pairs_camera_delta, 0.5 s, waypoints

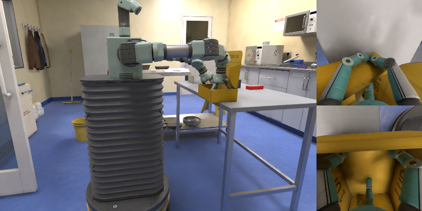R 381 -52 1205, -1 97 26, -89 -12 43, 105, tips 0 -61 146, 52 30 147, -51 29 147. L 400 -115 1374, 55 79 27, 62 -60 50, 10, tips 0 6 147, 8 -5 146, -22 -13 144. Base. Camera 1071, -1 -97 -25

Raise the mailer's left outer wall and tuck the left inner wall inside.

R: position x=-1 y=+11 z=+2 rotation rx=-0.9 ry=-0.4 rz=+0.9 grip=+3 thumb thumb_x=+0 thumb_y=+2 thumb_z=+0 index index_x=+0 index_y=+0 index_z=-1 middle middle_x=-6 middle_y=+1 middle_z=+0 | L: position x=+1 y=+14 z=+2 rotation rx=-0.2 ry=+0.1 rz=+0.1 grip=+23 thumb thumb_x=+0 thumb_y=+18 thumb_z=-1 index index_x=+12 index_y=-7 index_z=+0 middle middle_x=-4 middle_y=-2 middle_z=+2
